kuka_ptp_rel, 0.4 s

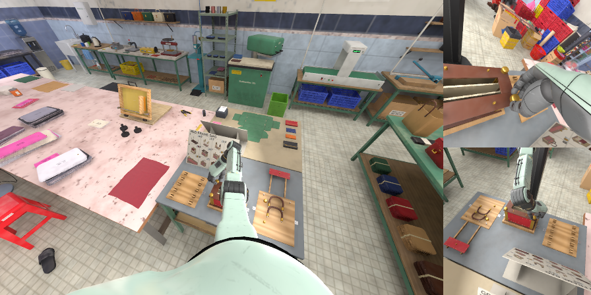R joints -18 43 40 31 -103 -121, 578 262 162, 0 0 -100, -78 63 0, 16, tips 19 40 148, 31 74 150, 8 75 149, -13 52 67. Torso joints 837. Base. Head 23 46. Camera 105 31 1011, 64 27 -72, 39 -92 0

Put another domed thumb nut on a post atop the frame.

PTP_REL {A1 0.03, A2 0.75, A3 -2.45, A4 -0.18, A5 1.40, A6 -0.91}
GRIP(1.0)
SET_middle({middle_x 1.1, middle_y 0.6, middle_z 1.3})
